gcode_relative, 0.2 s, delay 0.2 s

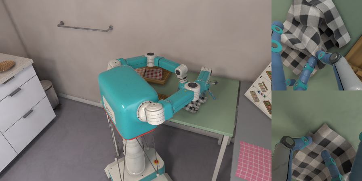R 605 -64 25, 0 0 -100, -94 -34 0, 27, tips 0 -20 123, 96 0 109, 0 20 123, -96 0 108. L 472 -30 63, 11 -22 -97, -93 -36 -2, 0, tips 0 6 124, 76 0 122, 0 -7 124, -75 0 122. Base. Camera -340 -948 1095, 31 72 -62, 88 -46 -9

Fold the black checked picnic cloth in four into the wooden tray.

T1 G91 G1 X-0.1 Y-0.1 Z-1.0
T2 G91 G1 X0.0 Y0.0 Z0.0 A0.0 B0.0 C0.0 S0.0
